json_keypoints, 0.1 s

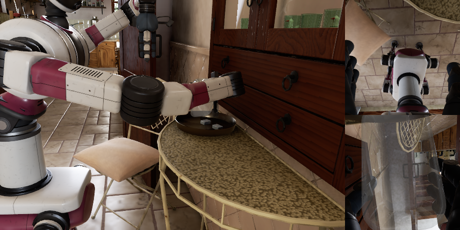R 718 71 900, -21 93 -29, -98 -22 0, 72, tips 0 -46 145, 23 44 147, 0 43 147, -23 43 147. L 504 87 1035, 0 0 -100, 0 -100 0, 126, tips 0 76 145, 23 -74 147, 0 -74 147, -23 -74 147. Camera 529 -931 1121, 7 95 -30, 100 -7 2
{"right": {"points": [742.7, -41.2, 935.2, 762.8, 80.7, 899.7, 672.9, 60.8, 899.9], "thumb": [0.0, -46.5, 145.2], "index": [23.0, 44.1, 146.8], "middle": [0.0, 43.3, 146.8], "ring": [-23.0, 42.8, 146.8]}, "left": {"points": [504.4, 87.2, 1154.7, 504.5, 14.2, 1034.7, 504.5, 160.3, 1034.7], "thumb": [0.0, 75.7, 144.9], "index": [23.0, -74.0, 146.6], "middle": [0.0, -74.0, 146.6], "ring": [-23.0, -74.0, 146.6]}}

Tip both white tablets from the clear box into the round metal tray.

{"right": {"points": [743.8, -42.8, 945.2, 756.1, 76.2, 905.6, 681.0, 58.8, 905.3], "thumb": [0.0, -37.7, 145.3], "index": [23.0, 36.1, 146.6], "middle": [0.0, 36.4, 146.6], "ring": [-23.0, 36.8, 146.6]}, "left": {"points": [504.4, 87.3, 1154.6, 504.5, 14.3, 1034.6, 504.5, 160.4, 1034.6]}}
